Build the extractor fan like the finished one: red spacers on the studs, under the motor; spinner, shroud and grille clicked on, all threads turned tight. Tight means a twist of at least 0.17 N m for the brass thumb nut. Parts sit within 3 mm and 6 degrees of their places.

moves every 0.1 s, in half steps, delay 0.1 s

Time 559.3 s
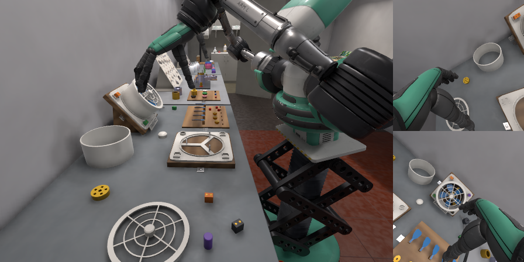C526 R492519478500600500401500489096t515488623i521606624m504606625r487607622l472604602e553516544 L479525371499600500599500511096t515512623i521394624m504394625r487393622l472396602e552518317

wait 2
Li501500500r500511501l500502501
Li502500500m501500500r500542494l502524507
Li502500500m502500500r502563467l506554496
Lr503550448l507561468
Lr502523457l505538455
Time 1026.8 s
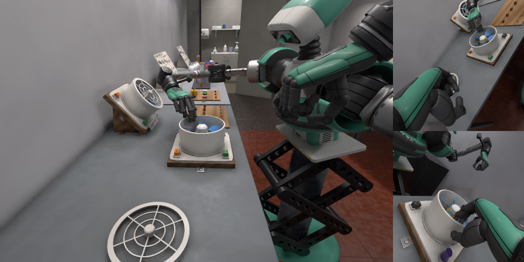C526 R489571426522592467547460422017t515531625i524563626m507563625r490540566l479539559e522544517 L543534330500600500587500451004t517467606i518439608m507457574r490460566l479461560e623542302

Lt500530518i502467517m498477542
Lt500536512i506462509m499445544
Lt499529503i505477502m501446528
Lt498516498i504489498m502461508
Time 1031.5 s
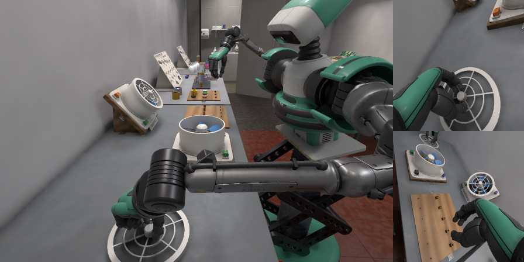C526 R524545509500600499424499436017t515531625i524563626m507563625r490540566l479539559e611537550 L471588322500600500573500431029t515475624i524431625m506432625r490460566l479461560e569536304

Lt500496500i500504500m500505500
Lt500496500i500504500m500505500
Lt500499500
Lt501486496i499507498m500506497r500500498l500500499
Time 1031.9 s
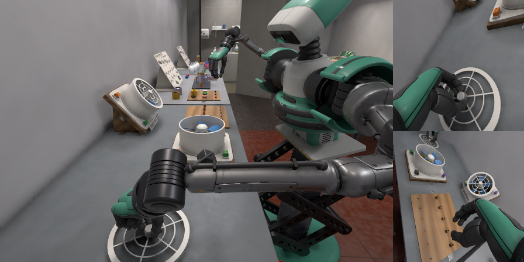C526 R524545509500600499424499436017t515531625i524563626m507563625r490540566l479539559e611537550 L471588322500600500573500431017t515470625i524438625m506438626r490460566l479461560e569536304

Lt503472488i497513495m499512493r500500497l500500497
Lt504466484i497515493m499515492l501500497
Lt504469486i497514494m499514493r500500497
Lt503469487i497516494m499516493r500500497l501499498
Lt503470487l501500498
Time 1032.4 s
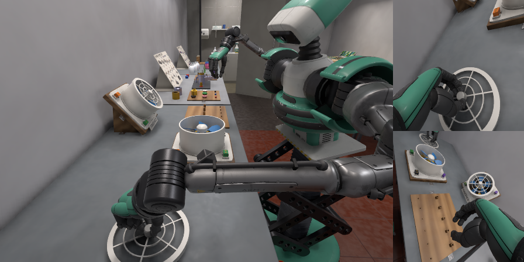C526 R524545509500600499424499436017t515531625i524563626m507563625r490540566l479539559e611537550 L471588322500600500573500431013t515467623i524440625m506439625r490460563l479461557e569536304

Lt503472488i498516494m500514493r500500497l500500498
Lt502475490i499514495m501512494l500500498
Lt502478492i499512496m501511495r500499497l500500498
Lt501480493i498510497m500510496l500499498
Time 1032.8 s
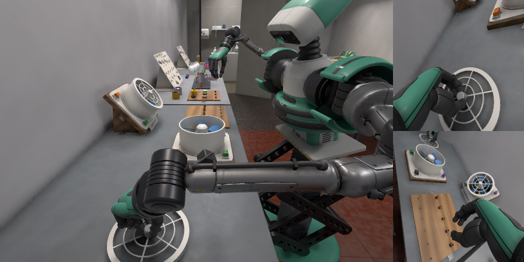C526 R524545509500600499424499436017t515531625i524563626m507563625r490540566l479539559e611537550 L471588322500600500573500431013t515468624i524440625m506439625r490460560l479460554e569536304

L500498500t501482494i498509497m499509496r500499498l500499498
L500490500t501484494i498508497m499508496r500499498
L500480500t501485495m499508497l500499499e500488500
L500474500t501484495r499499499l500499499
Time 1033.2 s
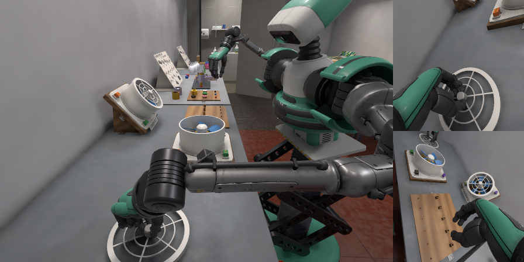C526 R524545509500600499424499436017t515531625i524563626m507563625r490540566l479539559e611537550 L471588322500600500573500431013t515468624i524440625m506439625r490459557l478459552e569535304

L500470500t502479493i498510497m500510496r499498499
L500470500t502476491i498512496m500511495
L500470500m500512495
L500482500t502477492
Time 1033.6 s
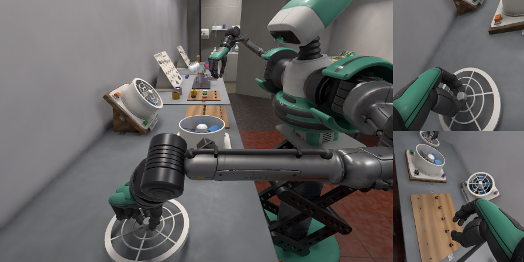C526 R524545509500600499424499436017t515531625i524563626m507563625r490540566l479539559e611536550 L471582322500600500573500431013t515468624i524440625m506439625r490457556l478458551e569533304

L500492500t502478492m500511495
Lt502479492i497510496
Lt501481494i497509497m499510496
L502496501t501482494i498509497m499509496
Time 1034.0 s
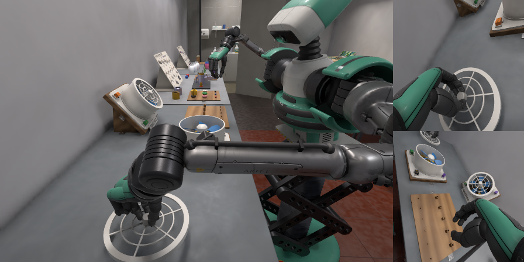C526 R524545509500600499424499436017t515531625i524563626m507563625r490540566l479539559e611536550 L471580322500600500573500431013t515468624i524441625m507440625r490457556l478458551e569533304

L503476503
L504454512t501483494i499509497m500508496
L511440537t501483495
L522440563m500509496
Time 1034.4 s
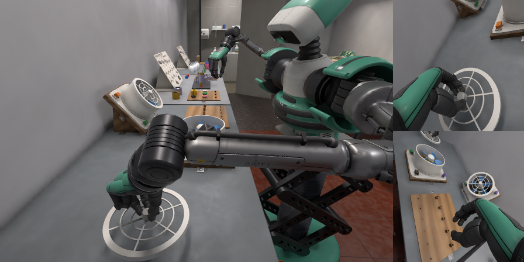C526 R524545509500600499424499436017t515531625i524563626m507563625r490540566l479539559e611536550 L471575323500600500573500431013t515468624i524440625m506439625r490457556l478458551e570532304

L530452586t502481494i498510497m500510496e518484494
L533466598500498500500t502480493e515484495
L535476603e510488497
L535478605t502482494i498509497m499509496e504490500
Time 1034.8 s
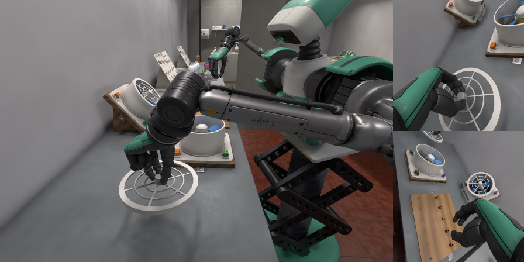C526 R524545509500600499424499436017t515531625i524563626m507563625r490540566l479539559e611536550 L477565339500600500573500432014t515469624i525441625m507439625r490457556l478458551e573528302

L535476605t502483495i498508497e499486502
L535474603502498501500t502485495m499508497
L535476603
L534478602i498507497
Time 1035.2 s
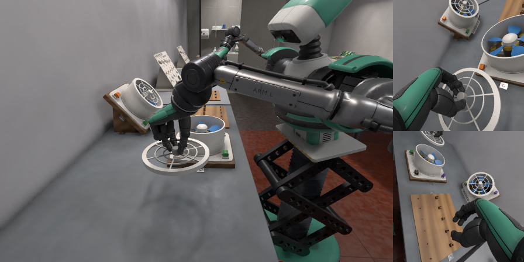C526 R524545509500600499424499436017t515531625i524563626m507563625r490540566l479539559e611536550 L484560360499600500574500433014t515469624i524441625m506439625r490457556l478458551e573526303

L533476604i498508497
L533476604502498501500t502483495e467474517
L535476603t502481494i498510497m500509496e466466525
L535476603t502480494m500510496
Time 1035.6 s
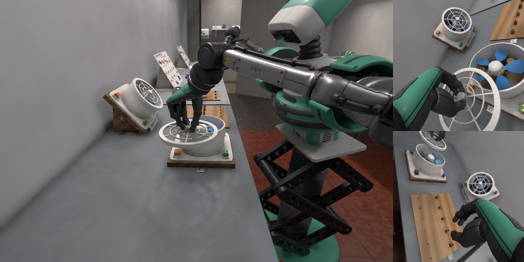C526 R524545509500600499424499436017t515531625i524563626m507563625r490540566l479539559e611536550 L491555382499600501575501433014t515469624i524440625m506440625r490457556l478458551e567522306

L535480603t502480493
L531484597502498501500t502481494m499509496
L525508571t502483494i498509496
L515532543t501485495i498508497m499508496
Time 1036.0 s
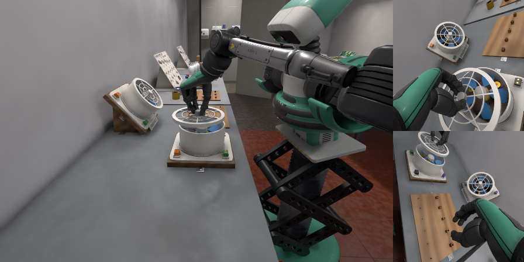C526 R524545509500600499424499436017t515531625i524563626m507563625r490540566l479539559e611536550 L498551403499600501575502434014t515468624i524440626m507439625r490457556l478458551e558515313

L508542518t501486496m500507497
L502534505t502483495i498509497m500508497
L500520500t502481494i498510497e503498499
Lm500509496e503496499
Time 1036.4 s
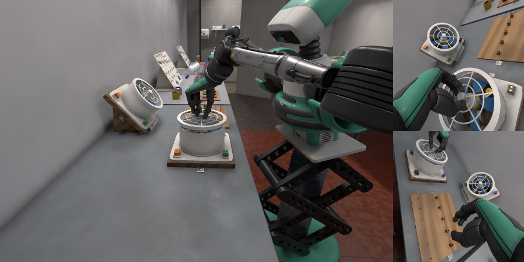C526 R524545509500600499424499436017t515531625i524563626m507563625r490540566l479539559e611536550 L500558409498600502575502434014t515469624i524440625m506440625r490457556l478458551e555516315

hold
Lt501483494m500509496
L499500497t501484495i499509497m499508497
R500500500 L499502497500502500500t501485495i499508497m499507497
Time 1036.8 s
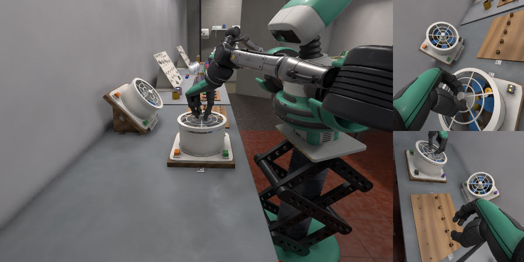C526 R524545509500600499424499436017t515531625i524563626m507563625r490540566l479539559e611536550 L500559409498600502575502434014t515469624i523440626m506440625r490457556l478458551e555516315

L500502500501504498500t501485496
Lt501486496m500507497
L502500501
Lt502485495
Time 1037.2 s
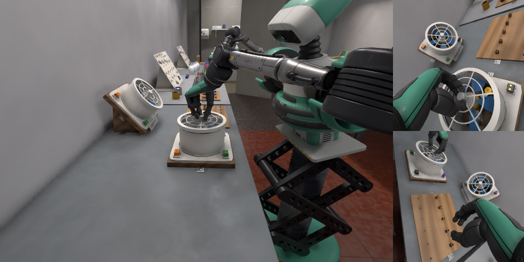C526 R524545509500600499424499436017t515531625i524563626m507563625r490540566l479539559e611536550 L500560409499600502574502433014t515469624i524440625m506440625r490457556l478458551e555516315

hold
hold
hold
L500502500t502483495i498509497m500508497
Lt502482494m500509496
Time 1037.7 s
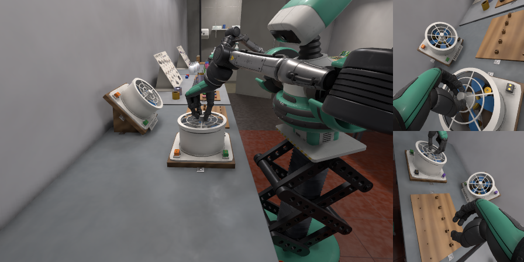C526 R524545509500600499424499436017t515531625i524563626m507563625r490540566l479539559e611536550 L500560409499600502574502433014t515469624i524440625m506440625r490457556l478458551e555516315

hold
hold
L502510501
L502518501499498502500
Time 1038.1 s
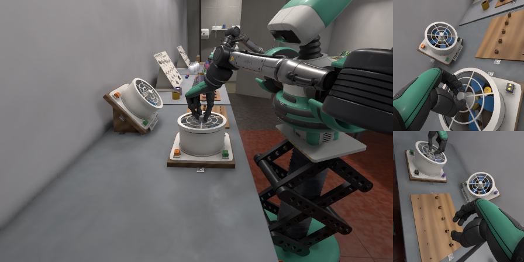C526 R524545509500600499424499436017t515531625i524563626m507563625r490540566l479539559e611536550 L500560409499600502574502433014t515469624i524440625m506440625r490457556l478458551e555516315

L502516501
hold
L500502500
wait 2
L500508500
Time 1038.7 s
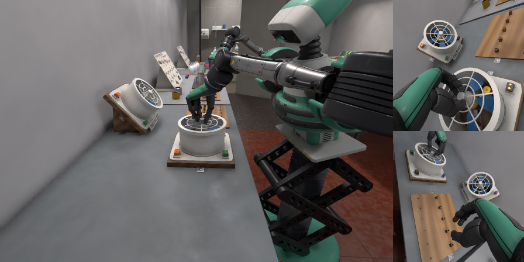C526 R524545509500600499424499436017t515531625i524563626m507563625r490540566l479539559e611536550 L500562409498600502575502434014t515469624i524440625m506440625r490457556l478458551e555517315

L502512501
L502516501
L500520500i498510496
L500524500t502482494
L500528500t502480494m499510496
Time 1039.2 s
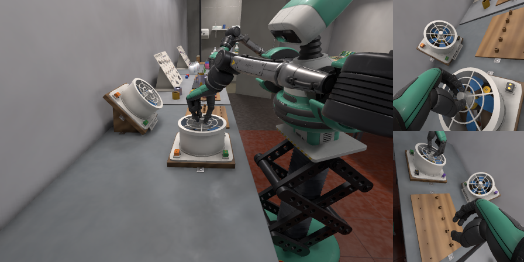C526 R524545509499600499424499436017t515531625i524563626m507563625r490540566l479539559e611536550 L500563409498600502575503434013t515468624i524440625m506439625r490457556l478458551e555517315

L500532500t503477492i498511496m499511495
L502534501t503476491i498512496m500512494
Lt503475491
Lt503475490i497513495m500513494
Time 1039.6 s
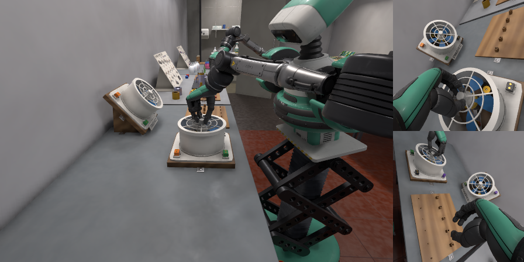C526 R525545509499600499424499436017t515531625i524563626m507563625r490540566l479539559e611536550 L501563409498600502575503434013t514468623i524440625m506439625r490457556l478458551e555518315

Lt503474490
Lt503475490
Lt504474490
L500534500
L500532500t504475491
L500524500
L500516500t503477492i498512496m499512495
L502506501
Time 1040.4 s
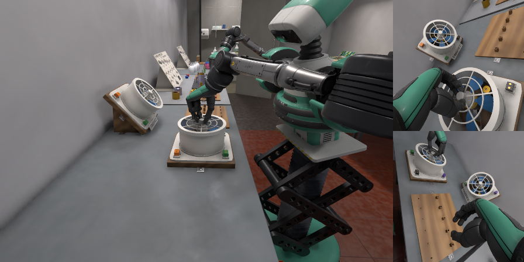C526 R524545509499600499424499436017t515531625i524563626m507563625r490540566l479539559e611536550 L500563409498600502575502434013t514468623i523440625m506439625r490457556l478458551e555518315

L502498501t503477492
L500492500500500500500t503478492
L500490500
L502490501
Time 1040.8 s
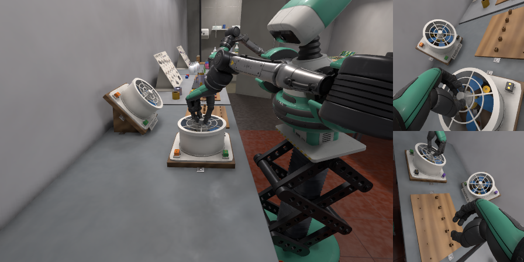C526 R524545509500600499424499436017t515531625i524563626m507563625r490540566l479539559e611536550 L500563409499600501575501434013t514468624i523440625m505439625r490457556l478458551e555518315

L502490501t503480493i498511496m501511495
Lm501510495
Lt502482494i499510497m500510496
L502492501t501486496i499507498m500507497
L502496501t500495499i499503499m500503499
L502502501t500501500i499499500m500499500
Li500499500e500496504
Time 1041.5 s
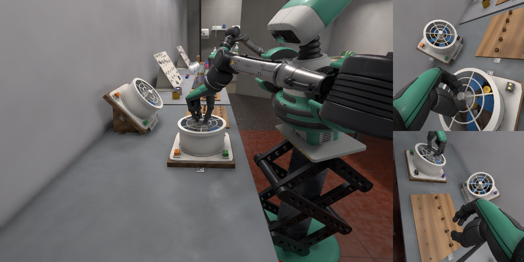C526 R524545509500600499424499436017t515531625i524563626m507563625r490540566l479539559e611536550 L500563409499600502575502434015t514469624i524439626m506439626r490457556l478458551e555518315

L502502501t500501500i500498500m500498500
Lt500502499i500498499m500498499
Lt500505499i500494499m500494499r500501501l500501501
Lt501505500i500494500r500501502l500500503
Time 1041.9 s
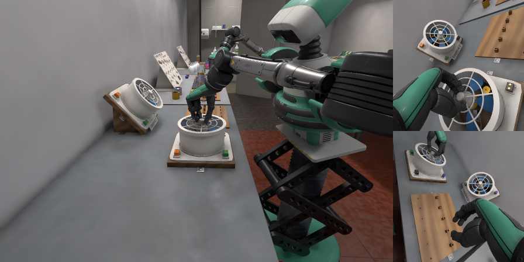C526 R524545509500600499424499436017t515531625i524563626m507563625r490540566l479539559e611536550 L501563409499600502575502434020t514471624i524437625m506436625r490457556l478458551e555517315

Lt501503500m500497500r500502506l501502505
Lr500501504l501501503
Ll501502505
Lt500500501r500502503
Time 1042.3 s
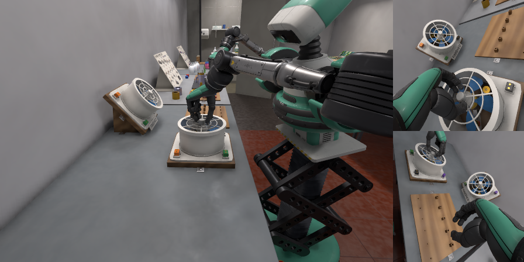C526 R524545509500600499424499436017t515531625i524563626m507563625r490540566l479539559e611536550 L501563409499600501575502434028t515475624i524432625m506432625r490459561l478460555e555517315

Lr500502503
L500496500r500501503l500500502
L500480500
L502460496t500501500i500499500m500499500
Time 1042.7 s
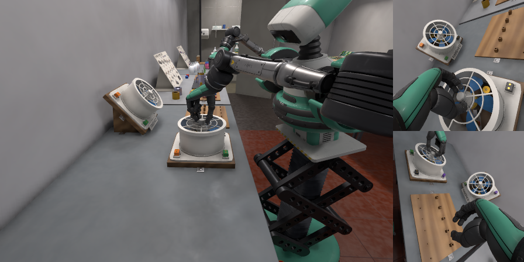C526 R524545509500600499424499436017t515531625i524563626m507563625r490540566l479539559e611536550 L501562409499600501575502434028t515475625i524432625m506432625r490461564l478461559e555517315

L511448479r500499501
L523446455t500502500i500498500m500498500r500499501
L536454435i500498500m500498500
L543464422t500502500i500498500m500498500e577512456
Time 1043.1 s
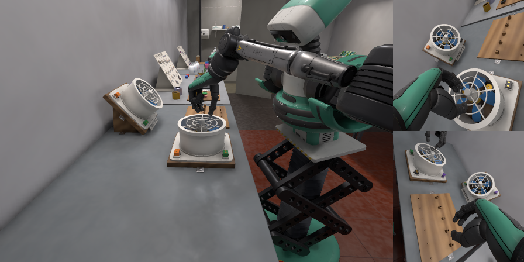C526 R524545509500600499424499436017t515531625i524563626m507563625r490540566l479539559e611536550 L504552403498600501575502434031t515476625i524430625m506430625r490460565l478461560e559516312

L545470417t500502500i500498500m500498500e585518455
L545472417t500502500m500498500
L543472421t500503500i500498500m500497500
L540480428t500502500m500498500
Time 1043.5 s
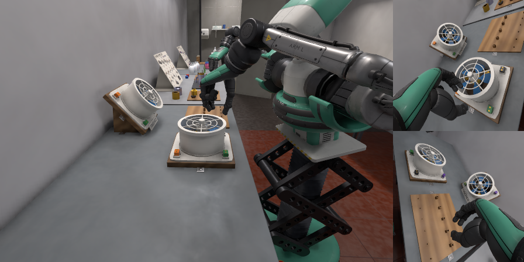C526 R524545509500600499424499436017t515531625i524563626m507563625r490540566l479539559e611536550 L513546386498600502575503434036t515478625i524428626m506428625r490460566l478461560e576520303

L528494447t500502500i500498500
L516510467
L508512486
hold
